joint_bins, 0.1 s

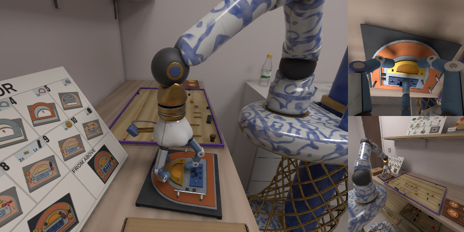R joints -57 47 -30 88 27 54 133, 470 311 34, -3 -2 -100, -42 -90 3, 53, tips 0 -34 135, 30 17 135, -30 18 136. Torso joints 550. Base. Camera 451 669 348, 5 -90 -42, -100 -6 1

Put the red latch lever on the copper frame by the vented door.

126 125 127 131 128 125 128 96 128 127 129 128 128 128 128 128 128 128 128 128 128
